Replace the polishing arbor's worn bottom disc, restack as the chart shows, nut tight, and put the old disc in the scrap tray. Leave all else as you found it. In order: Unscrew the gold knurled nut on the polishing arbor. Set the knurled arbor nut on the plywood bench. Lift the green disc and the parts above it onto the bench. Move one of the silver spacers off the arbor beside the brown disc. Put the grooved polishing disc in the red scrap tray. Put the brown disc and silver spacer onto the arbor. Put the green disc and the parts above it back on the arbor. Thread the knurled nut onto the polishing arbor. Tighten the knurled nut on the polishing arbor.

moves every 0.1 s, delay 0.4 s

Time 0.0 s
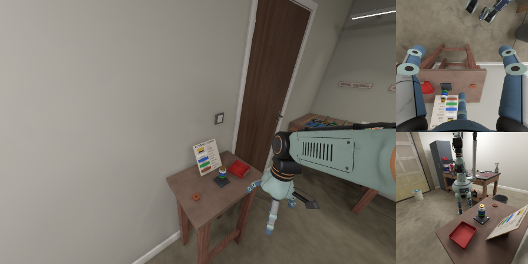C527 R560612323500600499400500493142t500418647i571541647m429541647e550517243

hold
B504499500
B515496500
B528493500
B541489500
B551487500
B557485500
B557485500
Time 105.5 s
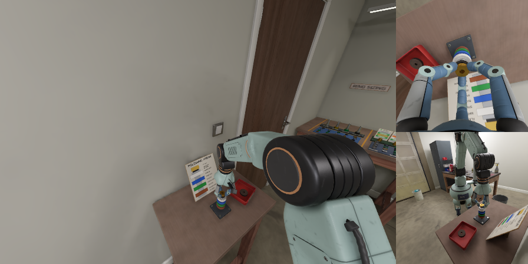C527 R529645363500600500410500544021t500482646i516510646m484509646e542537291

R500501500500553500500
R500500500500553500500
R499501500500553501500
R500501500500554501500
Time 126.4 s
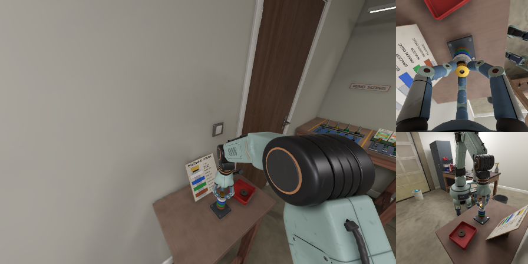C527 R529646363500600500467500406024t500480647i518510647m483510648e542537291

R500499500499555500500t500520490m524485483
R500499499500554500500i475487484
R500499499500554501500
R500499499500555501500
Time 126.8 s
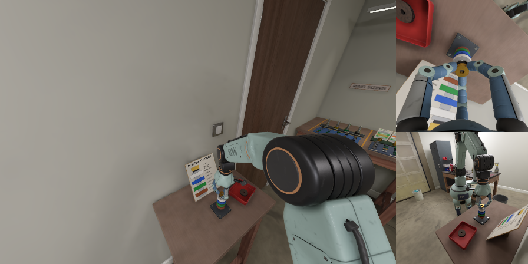C527 R529646363500600500409500459020t500481646i516509645m485509646e542537291

R500499499500555500500
R500499500500555500500
R500499500500555501500
R500499499500554501500
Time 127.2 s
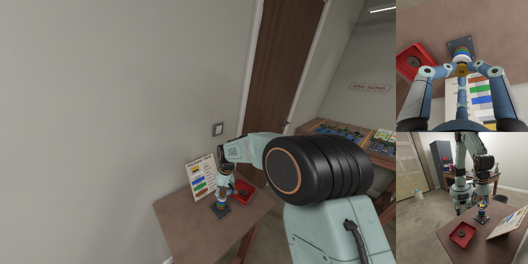C527 R529646363500600500408500540020t500482646i516509645m485509646e542537291

R499499499500554500500
R499499500500554500500
R499499500500554501500
R500499500500554501500
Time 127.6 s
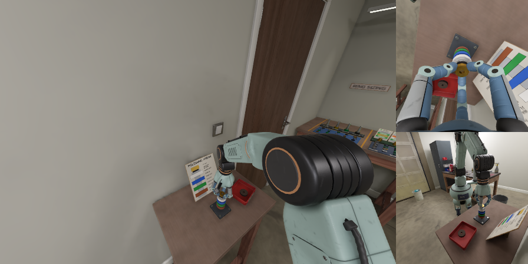C527 R529646363500600500468500595020t500482646i516509645m485509646e542537291

R500499500500554500500
R499499500500555500500
R499499500501554501500
R500499500501555501500
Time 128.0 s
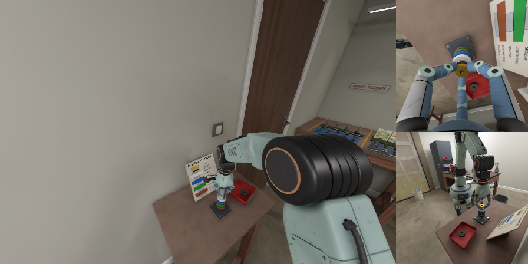C527 R529646363500600500538500592020t500482646i516510645m485509646e542537291

R500499500500553500500
R499499500500543500500
R499499500500533500500
R500499500500527500500
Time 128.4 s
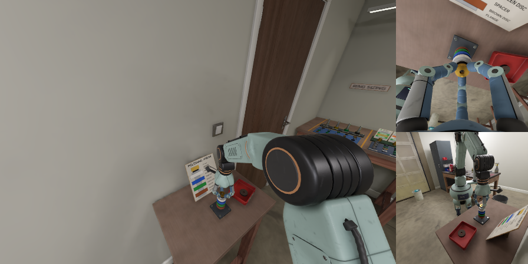C527 R529647363500600500597500524020t500482646i516510645m485509646e542537291

R500499500500526500500
R500499500500526500500
R500499500500526500500
R500499500500526500500
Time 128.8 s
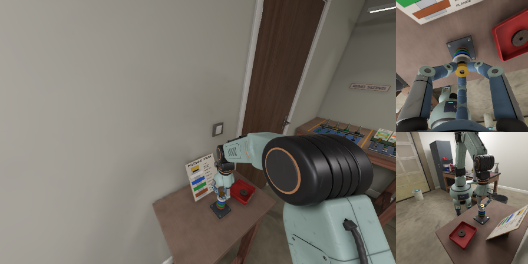C527 R529647363500600500595500469020t500482646i516510645m485509646e542537291

R500499500500527500500
R500499500500526500500
R500499500500526500500i476486485m524484483
R500499500500526500500
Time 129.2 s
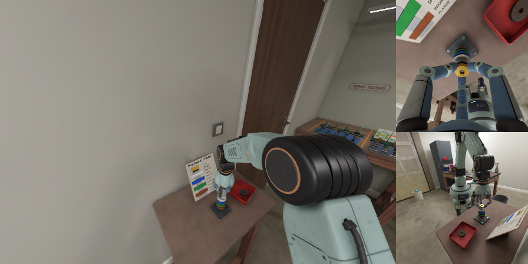C527 R529647363500600500576500435020t500482646i516510645m485509646e542537291

R500499500500524500500
R500499500500515500500
hold
hold
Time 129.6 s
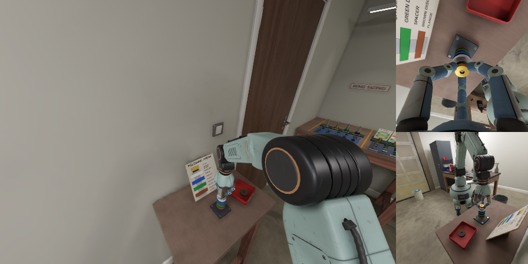C527 R529647363500600500548500412020t500482646i516510646m485509646e542537291

hold
hold
hold
hold
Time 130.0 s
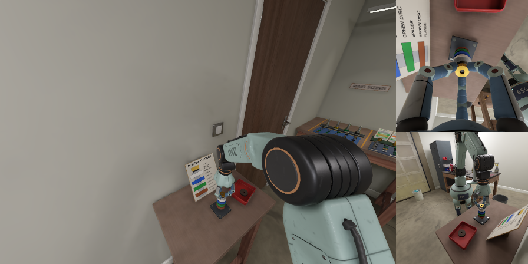C527 R529647363500600500532500405020t500482646i516510646m484509646e542537291

hold
Rt500510496i487492494m513492493
R500499499501499500500t500499500i499500500m501500500
R500499499501495500500t500498500i502501500m498501500
R500499500500491500500t500497500i503502500m497502500
R500499500500482500500
R500500500500471500500
R500500500500461500500t500499500m498501500
R500500500500455499500t500498500i501500500m498501500
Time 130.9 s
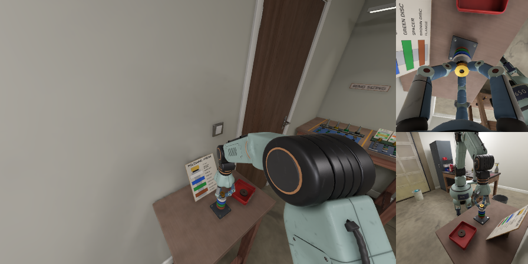C527 R529646363500600500539500408026t500479646i518511646m482510646e542537291

R500500500500451499500m498501500
R500500500500451500500i501500500
R500500500500451500500
R500500500500451500500
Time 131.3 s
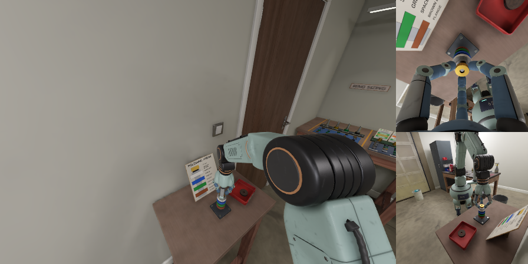C527 R529646363500600500582500443029t500477646i520512646m480511646e542537290

R500500500500450500500
R500500500500451499500
R500500500500451499500
R500500500500451500500
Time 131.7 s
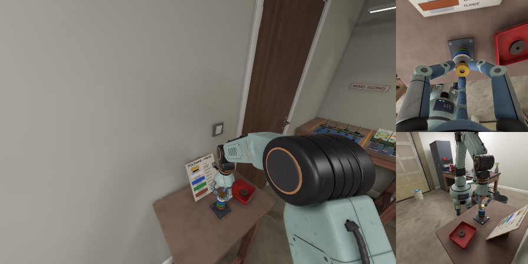C527 R529646363500600500599500514032t500476646i520512646m479512646e542537291

R500500500500451500500
R500500500500450500500
R500500500500451499500
R500500500500450499500
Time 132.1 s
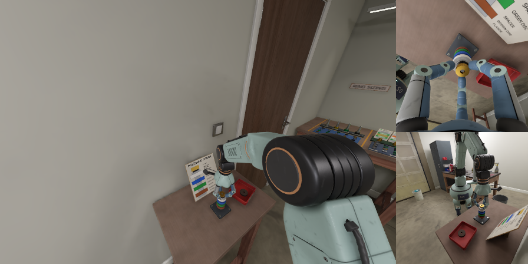C527 R529646363500600500563500578032t500476646i520512646m479512646e542537291

R500500500500450500500
R500500500500450500500
R500500500500451500500
R500500500500451499500
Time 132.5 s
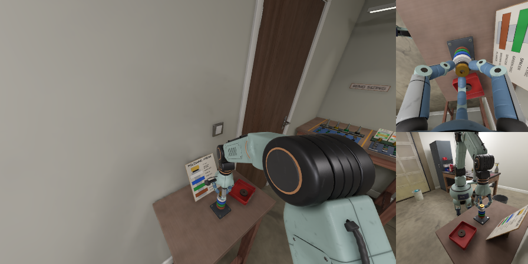C527 R529646363500600500492500600032t500476646i520512646m479512646e542537291

R500500500500451499500
R500500500500454500500
R500500500500471500500
hold
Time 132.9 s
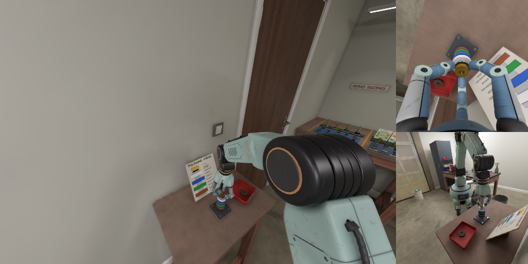C527 R529646363500600500425500567032t500476646i520512646m479512646e542537291

hold
hold
hold
hold
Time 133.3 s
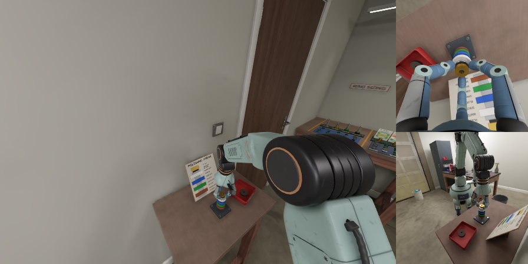C527 R529646363500600500404500528032t500476646i520512646m479512646e542537291

R500501500
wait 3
Rt500504500i496498500m504498500
hold
Rt500504500m504498500
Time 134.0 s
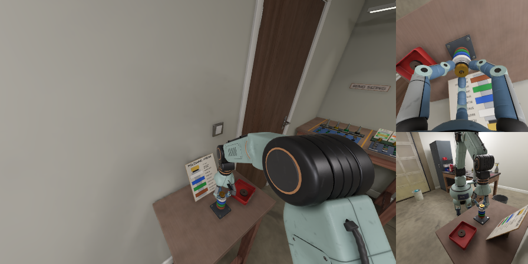C527 R529646363500600500404500529032t500476646i520512646m479512646e542537291

Ri496498500m504497500
Rt500499500i496498500m500500499
Rt500501500i499499500m502499499
Rt500509496i490494494m512493494
Rt500516492i483490489m520489489
Rt500516493i482490489m520488489
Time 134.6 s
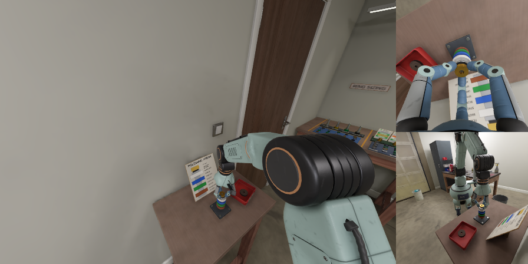C527 R529646363500600500404500529025t500479647i516509647m482511647e542537291

hold
Rm518488490
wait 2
R500500500500509500500
R500500500500519500500
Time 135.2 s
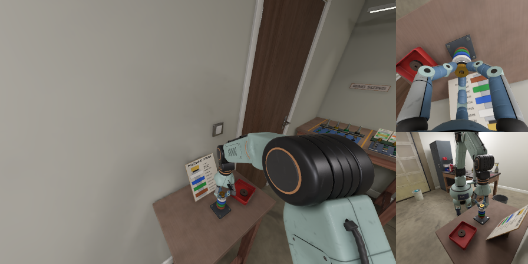C527 R529647363500600500404500529021t500481646i515509646m484510646e542537291

R500500500500525500500
R500500500500526500500
R500500500500526500500
R500500500500527501500
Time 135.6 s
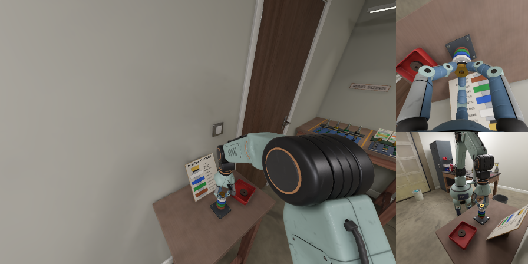C527 R529647363500600500406500534021t500481646i515509646m483510646e542537291

R500500500500527501500
R500500500500527500500
R500500500500527500500
R500500500500527500500
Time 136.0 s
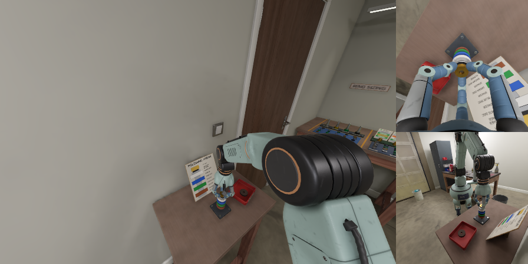C527 R529647363500600500429500570021t500481646i515509646m483510646e542537291

R501500500500527500500
R501500500500526501500
R500500500500527501500
R500500500500527500500
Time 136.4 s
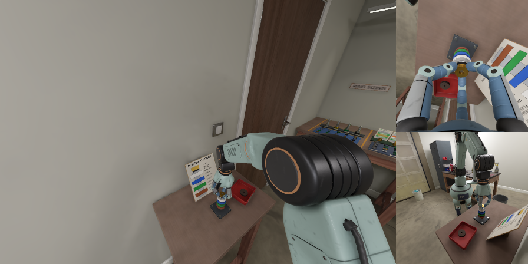C527 R529647363500600500464500593021t500481646i515509646m483510646e542537291

R500500499500526500500
R500500499500526500500
R501500500500527500500t500515493i481490489m519487488
R500500500500527500500t500517491i479488486m521486486
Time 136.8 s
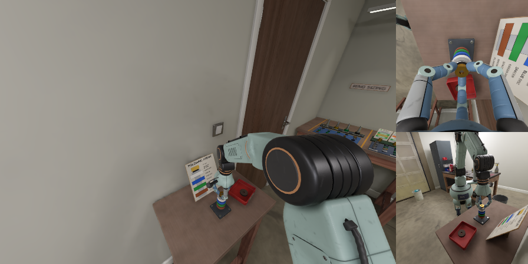C527 R529647363500600500504500600021t500481646i515509646m484510646e542537291

R500500499500527501500t500519490i476488485m523483484
R500500499500527501500t500520489i474489483m523481483
R501499499500527500500t500519490i473492484m521478483
R500499499500526500500i472495484m519476484
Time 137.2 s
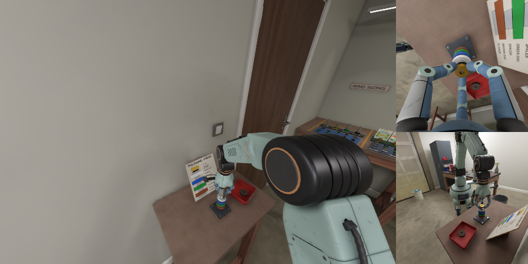C527 R529647363500600500544500590021t500481646i516507646m485511646e542537291

R500500500500499500500i470497484m517474484
hold
hold
R500500499
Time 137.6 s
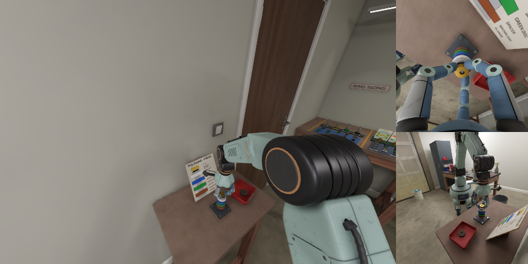C527 R529647363500600500576500565021t500482646i518503645m488515645e542537291

hold
Rt500520489i471493483m521476482
R500500499500504500500t500523487i468492479m524475479
R500500499500510500500i467492479
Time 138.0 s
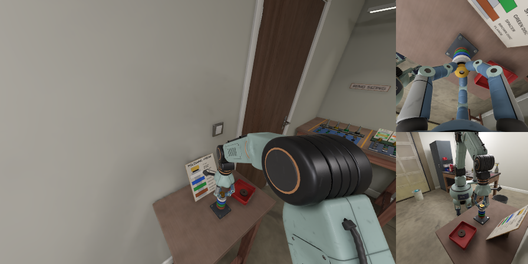C527 R529647363500600500572500570020t500482646i516507645m485511646e542537291

R500499499500513500500
R500499499500514500500m524475479
R500499499500514500500
R501499499500514500500
R501499498500510500500i467495479m523472478
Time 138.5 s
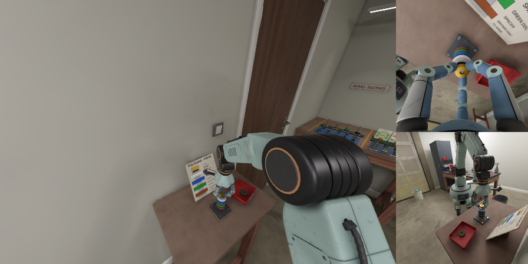C527 R529647363500600500579500562020t500482646i516507645m485511646e542537291

hold
Rt501523487i467497480m522470478
hold
Rt501523487i466498480m522469477
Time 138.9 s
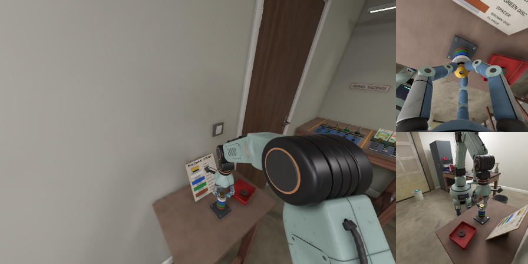C527 R529647363500600500588500547020t500482645i516505645m486513646e542537291

R501499498500504500500
R501499498500508500500t501523487i466499480
R501499498499507500500
Rt501523487i466500481m521467477
hold
Rt501523487i466502481
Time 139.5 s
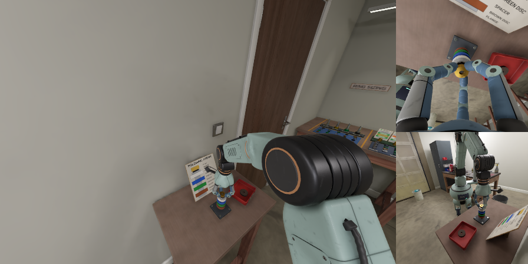C527 R529647363500600501590499544020t500482645i516505645m486513646e542537291

R500500499500500500500
Rt501523487i466503481m520466476
hold
Rt501524486i477490485m521466476
Rt501526484i500480495m524479481
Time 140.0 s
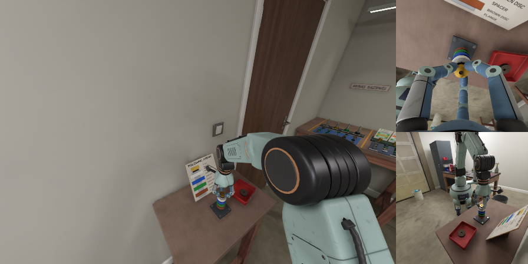C527 R529647363500600500591500541020t500482646i515505645m485513646e542538291

Rt500520489i505485502m523505492
Rm523505491
Rt500521488i498491497m523505489
Rt500523486i494493495m523500487
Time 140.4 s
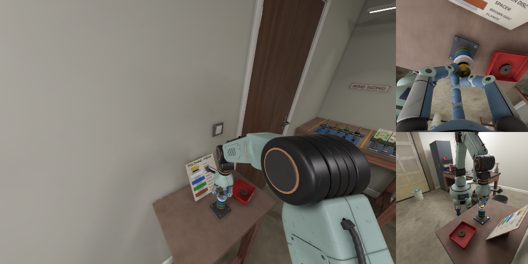C527 R528647363500600500591500541015t500487644i485508629m490487636e542538292

R505500502500499500500t500515491i503499502m515503493
R505499501501498500500t500494498i524511510m495515503
R505500501501496500500t500474501i541521512m475526507
R504500502500495500500t500471502i544523512m471528508
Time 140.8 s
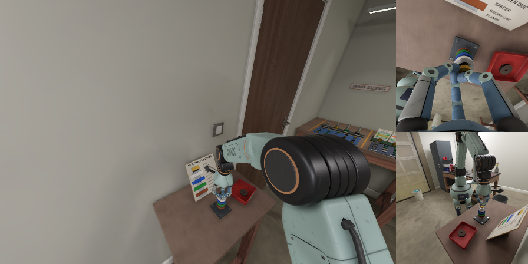C527 R528647363500600500591500541009t500487645i490502634m491488638e542538291

Rt500476502i544521509m469528507
R501504503500498500500t500491500i543519507m488516502
R500498502500498500500t500499500i542518506m498507501
R500486500i506501501m504502500
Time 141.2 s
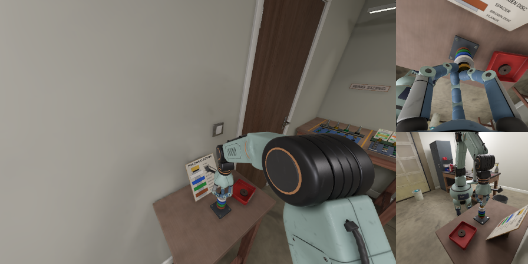C527 R528646363500600500590500544022t500473646i506509638m480501642e542537291

R500477496i490494500m503499500
R501474492t500501500i484492501m503499500
R503476482i490495500
R505479471m501499500
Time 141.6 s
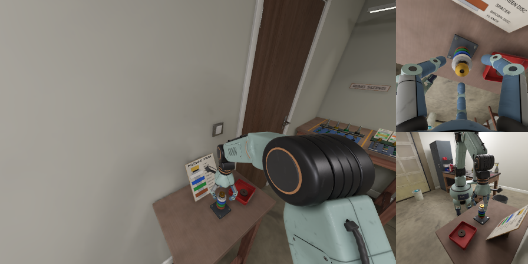C527 R529644363500600500588500547080t500458647i551528646m462522647e542536289

R506484464
R506489462
R505493469i499500500
R503495478
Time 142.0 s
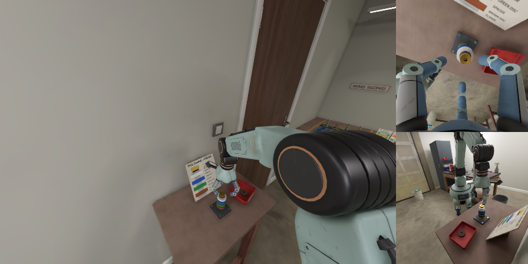C527 R529635359500600500588500547067t500459647i537521647m465521647e544532283

R502498489
R501500497
R500500500
hold
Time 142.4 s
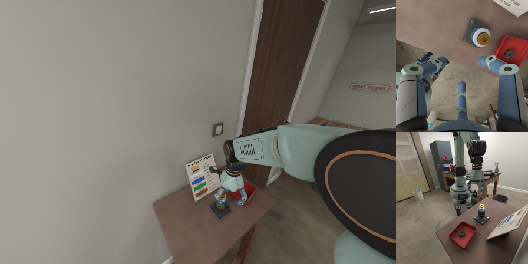C527 R532630344500600501588500547066t500459647i536520647m465520647e546524269

hold
hold
hold
hold
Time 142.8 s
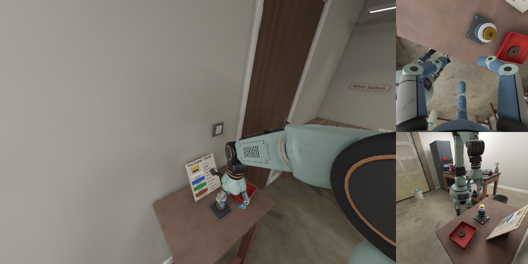C527 R532629341500600500588500547066t500459647i535520647m465520647e546523267

hold
hold
hold
hold
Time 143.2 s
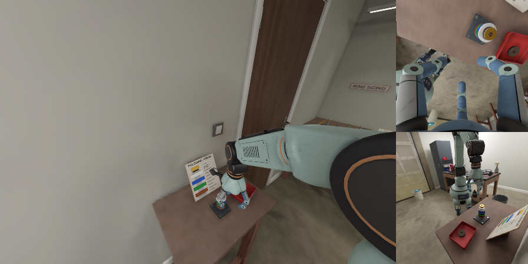C527 R532629341500600500588500547066t500459647i535520647m465520647e546523267

hold
hold
hold
hold
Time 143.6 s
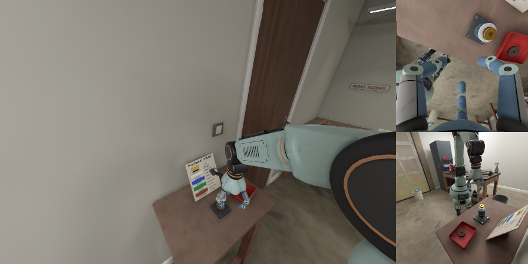C527 R532629341500600500588500547066t500459647i535520647m465520647e546523267

done
